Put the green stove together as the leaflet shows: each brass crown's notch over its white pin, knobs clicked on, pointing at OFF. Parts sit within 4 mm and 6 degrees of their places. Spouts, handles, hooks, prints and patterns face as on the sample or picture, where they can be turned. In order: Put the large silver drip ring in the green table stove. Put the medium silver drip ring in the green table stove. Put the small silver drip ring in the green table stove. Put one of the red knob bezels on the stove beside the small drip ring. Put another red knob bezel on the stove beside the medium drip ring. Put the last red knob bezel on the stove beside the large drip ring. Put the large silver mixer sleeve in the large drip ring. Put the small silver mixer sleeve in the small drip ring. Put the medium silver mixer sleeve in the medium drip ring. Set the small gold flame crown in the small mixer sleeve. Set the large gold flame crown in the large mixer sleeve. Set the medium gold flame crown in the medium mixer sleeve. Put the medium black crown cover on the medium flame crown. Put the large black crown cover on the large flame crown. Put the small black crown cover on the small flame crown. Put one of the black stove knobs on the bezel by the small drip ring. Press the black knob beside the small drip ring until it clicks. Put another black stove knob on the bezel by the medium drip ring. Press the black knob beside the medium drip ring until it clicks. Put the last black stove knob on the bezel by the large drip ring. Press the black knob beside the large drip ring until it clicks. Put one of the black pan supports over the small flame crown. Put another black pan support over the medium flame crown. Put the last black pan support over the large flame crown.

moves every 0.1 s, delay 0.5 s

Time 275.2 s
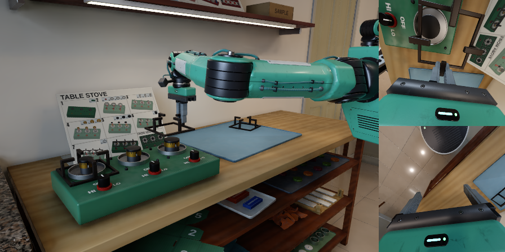C514 R696525557500600499400500492110e784488578 L494559498501600502438499578011e526512409

L477516466499499501500
L485524475
L493524487
L499517495
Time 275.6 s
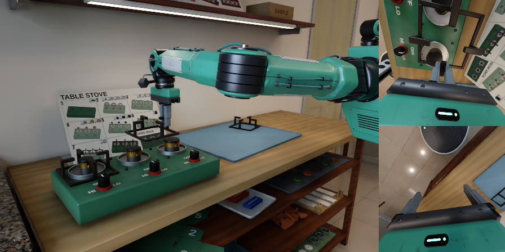C514 R696525557500600499400500492110e784488578 L480558479501600502437499578011e531509400

L502508500
L502501500
hold
hold
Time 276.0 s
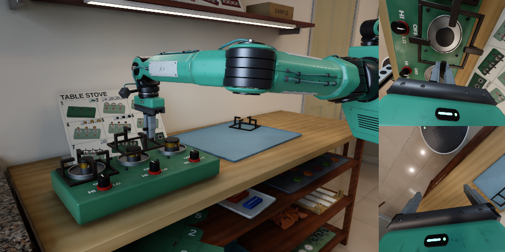C514 R696525557500600499400500492110e784488578 L470566465501600502437499577011e534507396

hold
hold
L502497500499500501500
hold
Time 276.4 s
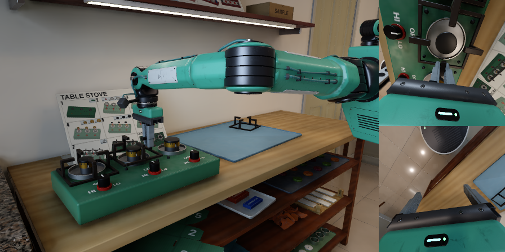C514 R696525557500600499400500492110e784488578 L469571464501600502436499577011e534506396

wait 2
L501497499499500501500
L501498499499500502500
L501501499
L501503499
